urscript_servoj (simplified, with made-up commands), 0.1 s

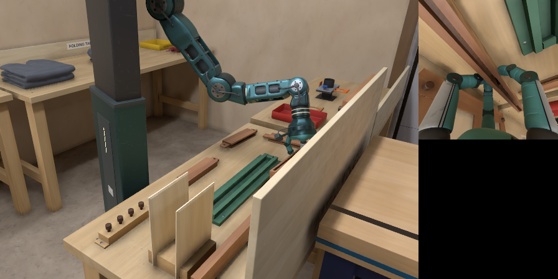R joints 54 33 71 -29 -88 -101, 366 -443 862, 24 -2 -97, 66 73 15, 11, tips 0 -6 144, 25 15 153, -6 3 149. Torso joints 701. Base. Camera -536 -1106 1422, 54 73 -43, 81 -58 3
servoj([0.9468, 0.5696, 1.2464, -0.5041, -1.5278, -1.7547])
rq_move(236)
set_thumb([0.000, -0.006, 0.144])
set_index([0.025, 0.015, 0.153])
set_middle([-0.006, 0.003, 0.149])
set_torso([0.701])
set_base([0.000, 0.000, 0.0000])

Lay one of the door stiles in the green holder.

servoj([1.0259, 0.5142, 1.3844, -0.4820, -1.6430, -1.9185])
rq_move(233)
set_thumb([0.000, 0.003, 0.139])
set_index([-0.014, -0.008, 0.125])
set_middle([0.021, -0.013, 0.124])
set_base([0.000, 0.000, 0.0002])
